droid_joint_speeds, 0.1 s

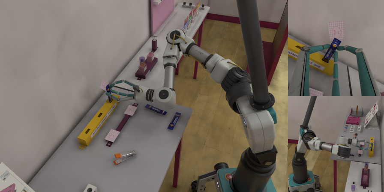R joints 129 55 -131 138 -1 -101 -153, 724 -279 112, 92 -38 -11, -39 -92 0, 22, tips 0 -30 201, 10 4 198, -10 4 199. Torso joints 110. Base. Camera 550 690 947, 1 -74 -68, -100 3 -4

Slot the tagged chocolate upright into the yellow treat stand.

[-0.05, -0.01, -0.02, -0.01, -0.05, -0.02, 0.03, 0.96, 0.000, 0.000, 0.000, 0.000, 0.000, 0.000, 0.000, 0.000, 0.000, 0.000, 0.000, 0.000, 0.00]
